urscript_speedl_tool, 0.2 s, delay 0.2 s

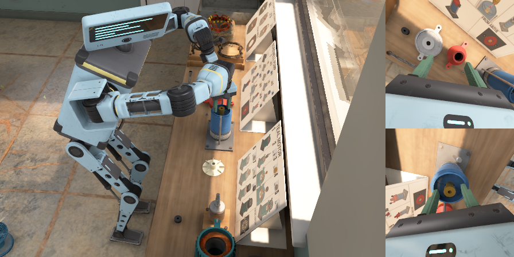R 129 1183 1401, 0 100 0, -94 0 -34, 53. L 108 1166 1671, 29 95 9, 29 0 -96, 76. Base. Camera 1360, 0 68 73, 100 0 0

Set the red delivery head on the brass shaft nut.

speedl(in_tool([0.029, 0.025, -0.125, 0.00, 0.00, -0.56]), a=5) # right
rq_move(133) # right
speedl(in_tool([-0.034, 0.073, 0.121, 0.27, -0.13, -1.02]), a=5) # left
rq_move(79) # left
set_base([0.000, 0.000, 0.00])
